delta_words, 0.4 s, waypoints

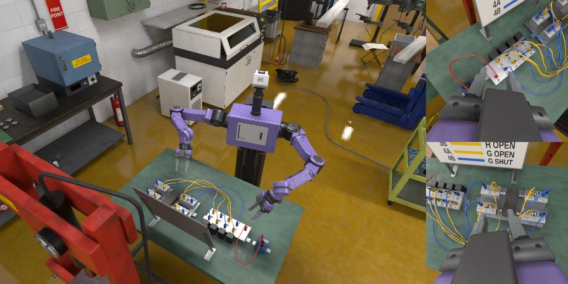R -161 1170 1136, -11 77 -63, -98 1 19, 47. L 228 1186 849, -62 78 -13, -19 1 98, 47. Base. Camera 2244, 1 64 77, 100 -2 0

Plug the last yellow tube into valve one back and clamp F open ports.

R left 2 up 4 away 1 tipaway 0 L right 1 up 3 tipaway 0 B500500500
